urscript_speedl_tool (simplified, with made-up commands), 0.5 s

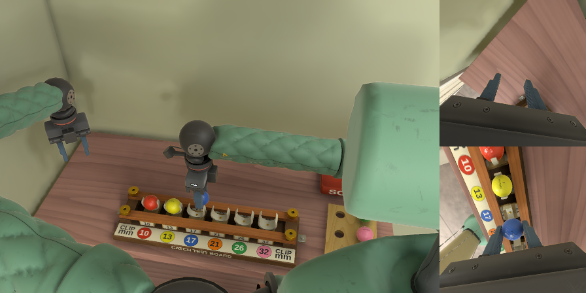R -62 911 804, 0 100 -1, 20 1 98, 41. L -428 882 950, 0 100 0, 92 0 39, 50. Base. Camera 1022, -1 67 74, 100 1 0

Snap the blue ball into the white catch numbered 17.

right: speedl(in_tool([0.024, -0.006, 0.027, 0.00, 0.00, 0.00]), a=5)
right: rq_move(179)
left: speedl(in_tool([-0.001, 0.002, -0.001, 0.00, 0.00, 0.00]), a=5)
left: rq_move(139)
set_base([0.000, 0.000, -0.002])
